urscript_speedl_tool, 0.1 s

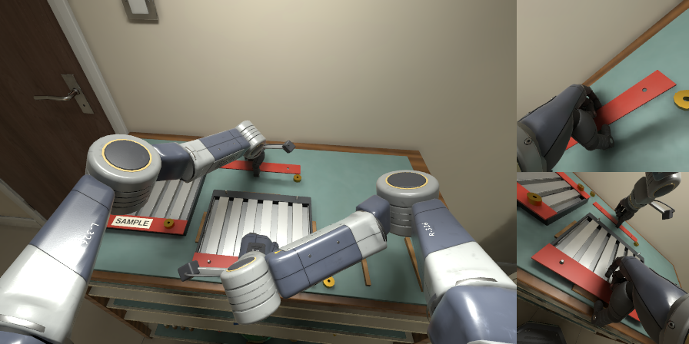R -18 561 237, -2 100 1, 10 0 99, 33, tips 15 13 109, 15 80 110, 6 43 71, -10 41 62, -21 39 57. L 0 587 581, 0 100 -1, -10 -1 -99, 22, tips 16 -20 107, 17 -71 108, 6 -44 74, -10 -40 66, -21 -39 59. Base. Camera 1456, 0 72 69, 100 0 0

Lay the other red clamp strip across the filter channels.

speedl(in_tool([0.000, 0.000, 0.000, 0.00, 0.00, 0.00]), a=5) # right
rq_move(164) # right
set_thumb([0.000, 0.000, 0.000]) # right
set_index([0.000, 0.000, 0.000]) # right
set_middle([0.000, -0.008, 0.010]) # right
set_ring([0.000, 0.000, 0.000]) # right
set_little([0.004, -0.008, 0.011]) # right
speedl(in_tool([0.000, 0.000, 0.000, 0.00, 0.00, 0.00]), a=5) # left
rq_move(237) # left
set_thumb([-0.002, -0.016, -0.010]) # left
set_index([-0.002, 0.013, -0.012]) # left
set_middle([0.000, 0.000, 0.000]) # left
set_ring([0.000, 0.000, 0.000]) # left
set_little([0.000, 0.000, 0.000]) # left
set_base([0.000, 0.000, 0.00])
